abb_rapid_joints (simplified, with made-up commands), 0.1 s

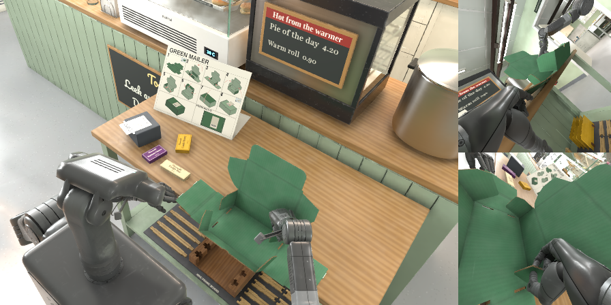R joints 43 28 -43 93 50 -62 -14, 540 -91 849, 16 0 -99, 61 79 10, 0, tips 17 33 108, 20 47 106, 7 45 63, -10 43 56, -22 42 50. L joints -2 45 -10 84 136 -48 -111, 433 287 775, 50 -48 -72, -36 64 -68, 71, tips 15 12 123, 16 -104 124, 7 -44 75, -10 -40 66, -21 -39 59. Torso joints 297. Base. Camera -140 -371 1896, 58 42 -70, 62 -78 5
T_ROB_R: MoveAbsJ [43.1,28.3,-43.2,93.4,50.1,-62.5,-13.7], v10, fine, tool0;
T_ROB_R: g_MoveTo 0.0;
T_ROB_R: Set_thumb [16.5,32.8,108.4];
T_ROB_R: Set_index [20.0,47.1,105.8];
T_ROB_R: Set_middle [6.9,45.2,62.6];
T_ROB_R: Set_ring [-9.9,43.2,55.9];
T_ROB_R: Set_little [-22.0,41.6,50.4];
T_ROB_L: MoveAbsJ [-2.2,45.2,-9.6,83.7,136.1,-48.4,-111.0], v10, fine, tool0;
T_ROB_L: g_MoveTo 70.6;
T_ROB_L: Set_thumb [15.3,11.9,123.1];
T_ROB_L: Set_index [15.6,-103.6,124.5];
T_ROB_L: Set_middle [6.6,-43.8,74.6];
T_ROB_L: Set_ring [-9.9,-40.3,66.1];
T_ROB_L: Set_little [-21.3,-39.1,59.4];
Set_torso [297.3];
Set_base [0.0,0.0,0.0];

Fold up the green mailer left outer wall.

T_ROB_R: MoveAbsJ [43.0,28.4,-43.1,93.4,50.1,-62.2,-13.7], v20, fine, tool0;
T_ROB_R: g_MoveTo 0.2;
T_ROB_R: Set_thumb [17.5,47.6,96.3];
T_ROB_R: Set_index [24.1,31.1,92.8];
T_ROB_R: Set_middle [6.9,45.2,62.7];
T_ROB_R: Set_ring [-10.0,43.4,55.9];
T_ROB_R: Set_little [-21.7,41.6,50.5];
T_ROB_L: MoveAbsJ [0.6,45.6,-13.3,86.0,136.4,-47.1,-108.9], v200, fine, tool0;
T_ROB_L: g_MoveTo 71.7;
T_ROB_L: Set_thumb [15.2,12.0,123.5];
T_ROB_L: Set_index [14.6,-106.6,123.5];
T_ROB_L: Set_middle [6.6,-43.8,74.7];
T_ROB_L: Set_ring [-10.2,-40.4,66.5];
T_ROB_L: Set_little [-20.5,-39.3,59.3];
